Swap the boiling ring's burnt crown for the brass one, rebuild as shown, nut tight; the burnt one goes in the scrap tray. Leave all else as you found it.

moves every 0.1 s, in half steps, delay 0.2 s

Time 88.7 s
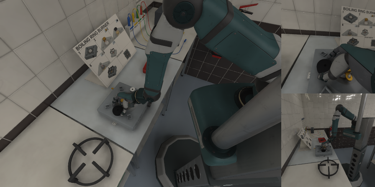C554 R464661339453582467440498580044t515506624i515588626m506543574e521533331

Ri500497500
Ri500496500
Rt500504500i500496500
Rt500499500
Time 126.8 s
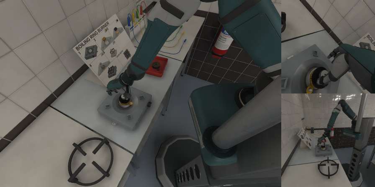C554 R463650352500600500406500534055t515496623i515587626m506543574e531520332

R490500525500504500500t496512501
R501500523500504500500t494511500
R508498523501504502500t491513501
R515498519t485514501
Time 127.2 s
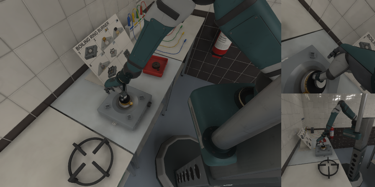C554 R460650356501600499407501536051t531499623i515587626m506543574e530522333

R519498511501500502500t479513501
R522498500t472511502
R521500491502496499500t467507502
R515500483t465502502
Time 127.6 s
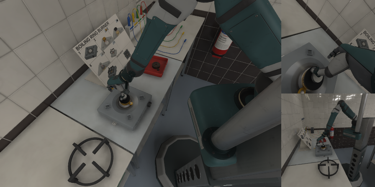C554 R463650359499600499408500540040t544511621i515587626m506543574e531521335

R510502475502492499500t462498502
R502502477502490499500t463501500
Rt472507498
R491500489t485507497
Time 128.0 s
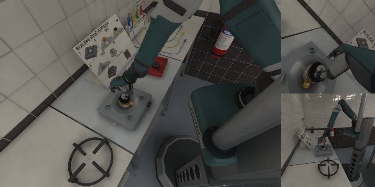C554 R467650356500600499408500539045t519505624i515587626m506543574e533519334

R495500489t497502500
Rt506498502
R495498492500498500500t511496503
R487498484500496500500t513496502
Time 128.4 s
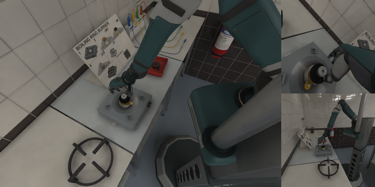C554 R466650355500600500407500536038t498512622i515587626m506543574e532519333

R481498486t516498502
R474498493501498502500t518503502
R470498505t519509502
R472498516501502502500t514513501
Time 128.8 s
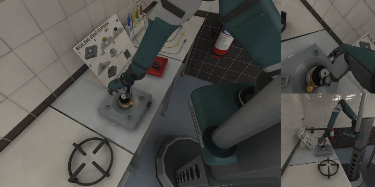C554 R464650352501600500406501534052t506498623i515587626m506543574e531520332

R482500524500504500500t507515501
R493500526500504500500t501512500
R504500524500504500500t499508500
R512500523500506500500t496504500
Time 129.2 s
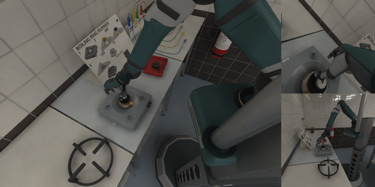C554 R459650355500600500406500535043t527508624i515587626m506543574e530521333

R520500516t494500500
R526502507t490496501
R528502496t489491501
R527504487t487485501
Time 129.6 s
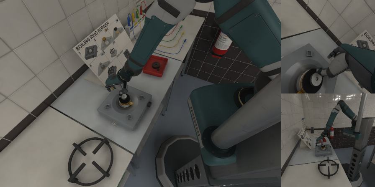C554 R461649359500600500408500538030t528520623i515587626m506543574e531521335

R524506478500498500500t486479500
R518506472500496500500t488473500
R514506474t493468500
Rt501464500
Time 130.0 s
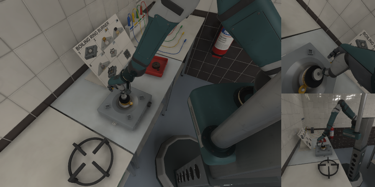C554 R464649357499600500407499538022t511528622i515587626m506543574e532519334

R511506491499500498500t507469499
R503502498t512484499
R501500502500500500500t508506502
Rt506515503
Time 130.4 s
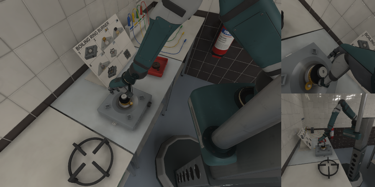C554 R466650354500600500407500536058t508492622i515587626m506543574e532519333

Rt503516502
R499500498
R491500494500498500500t501508500
R484500489500496500500t502509500
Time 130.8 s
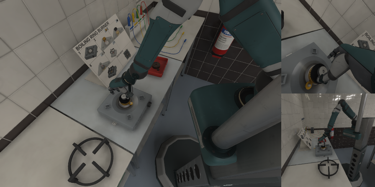C554 R466650354500600500407500536050t514500624i515587626m506543574e532519333

R477498491t503511501
R473498499t503512501
R472498508t501514501
R475500516t498516500
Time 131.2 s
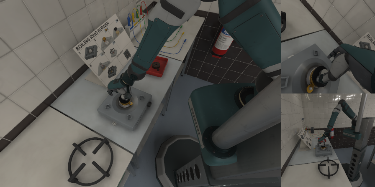C554 R463650352500600500406501534051t517499624i515587626m506543574e531520332

R484500523501502502500t494516500
R494500523500502500500t491511500
R505500523500504500500t489504500
R515500519500504500500t490499500
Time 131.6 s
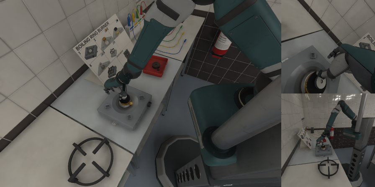C554 R459650356500600500407500536035t523515624i515587626m506543574e530521333

R520500509t493496500
R522500500t495493500
R524502494500500500500t498491500
R522502486t501490500
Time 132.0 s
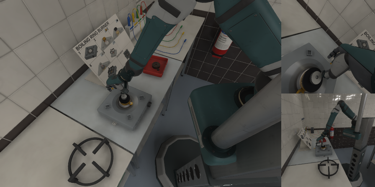C554 R462650359500600500408500538032t511518624i515587626m506543574e531521335

R515502479500498500500t504488500
R505500475500496500500t507488500
R495500477500496500500t511491501
R485500481500496500500t513496501
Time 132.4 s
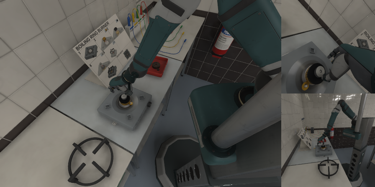C554 R466650356500600500407500537042t505508623i515587626m506543574e532520334

R478500488t513501501
R475498497500498500500t510505501
R474498507t506508500
R478500514501502502500t502510500
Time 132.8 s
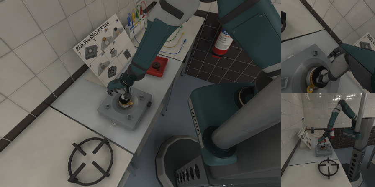C554 R463650352500600500406500534052t518498624i515587626m506543574e531520332

R485500521t498511500
R493498526500504500500t495510501
R504500524500504500500t492508501
R514500522500504500500t489505501
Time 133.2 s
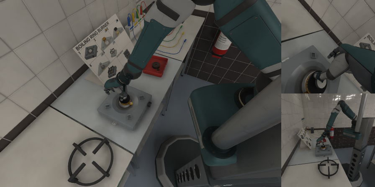C554 R460650355500600500406500535045t529505623i515587626m506543574e530522333

R522502512500502500500t486499501
R525502503t484494500
R527502490t484489500
R526504481t486484499
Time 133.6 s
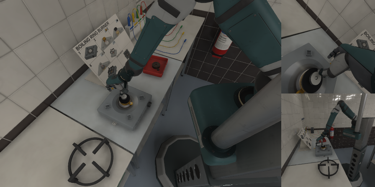C554 R462650359500600500408500539030t523520624i515587626m506543574e531521335

R520504475500496500500t491480499
R514506474t496475500
R507502481500496500500t503477500
Rt507476500
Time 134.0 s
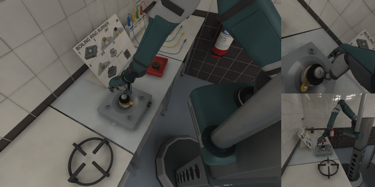C554 R465650357499600500407499537031t504519622i515587626m506543574e532520334

Rt514475500
Rt518475500
R511504495t521475500
R512504497t521482501i500498500
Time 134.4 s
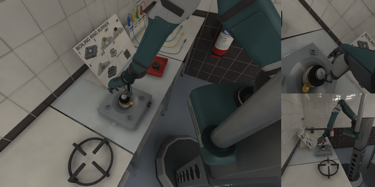C554 R464650355499600501406499535037t499514622i515587626m506543574e532519333

R510504515497506499500t518499502i500490500
R506502539497512499500t517502502i500490500
R508502552497514499500t514504502i500491500
R512502552498512501500t508502501i500499500
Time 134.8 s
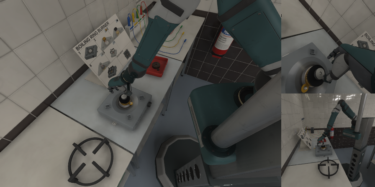C554 R464650357500600501407500536037t504511623i515582626m506543574e532520334

R526500521t503502500i501495499
R544498483500500500500t501507499i501490498m500500497
R538498449500494500500t500504500i500499500m500500501
R522498434500488500500t500501500i500501500m500500501
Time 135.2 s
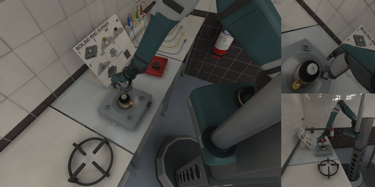C554 R468650363500600500409500542031t515514625i515575625m506543574e533520337

R506500451500490500500t499501500i499505501
R500500478t500501500
R500500493
hold
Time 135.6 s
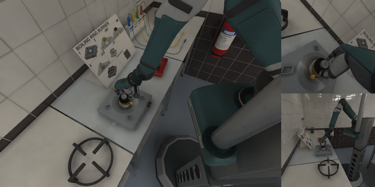C554 R472650353500600500407500536027t515517624i515575625m506543574e534517333

hold
R499500498
hold
R499500498
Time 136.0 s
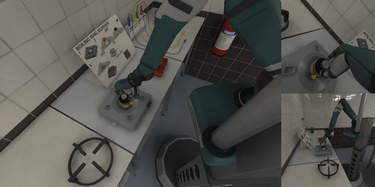C554 R472650352500600500407500536026t515518624i515576626m506543574e534517332

hold
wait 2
Rt500505500i500494500
hold
Rt500505500i500494500
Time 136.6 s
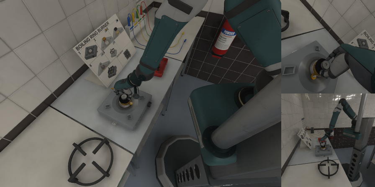C554 R472650352500600500407500536026t515518624i515575626m506543574e534517332

Rt500504500i500494500
Rt500504500i500494500
Rt500504500i500494500
Rt500504500i500498500
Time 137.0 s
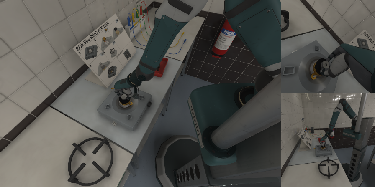C554 R472650352500600500407500536017t515524624i515568626m506543574e534517332

Rt500504500
Rt500509498i501488497m500500499
Rt502520494i504476492m500500497
Rt503530488i506466485
Rt503530488m500500497
Rt503531488i506466485m500500497
Rm500500497
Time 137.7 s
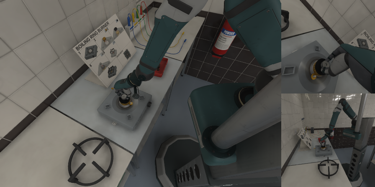C554 R472650352500600500407500536011t516528624i516565626m506544572e534517332

Rt503531487i506467485m500500497
hold
Rm500500497
hold
hold
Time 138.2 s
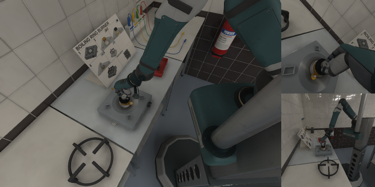C554 R472650352500600500407500536010t516529624i516564626m506544567e534517332

R503498501m500500497
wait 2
R503498501492512503500m500501499
R504500502485524507500
R505500504482530509500
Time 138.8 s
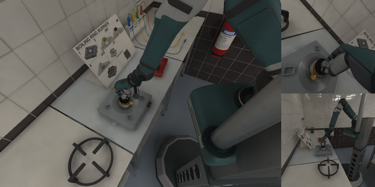C554 R472650352500600500407500536010t516529624i516565626m506544564e534517332

R505500504480530510500
R505500504482530512500
R506500506483530514500
R508500505483530514500t509530488
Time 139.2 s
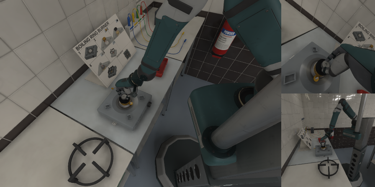C554 R472650352493599489415500553011t513529624i516565626m506545563e534517333

R509500506481530515500
R509502506482530516500
R509502506483528518500t513530488
R510502505484528520500
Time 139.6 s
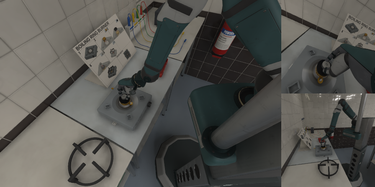C554 R472650352480596479428500569010t509530623i517564626m506545563e534518334

R510502505484526523500
R510504505485526524500t516529488
R510504505486524523500
R509502506491516515500
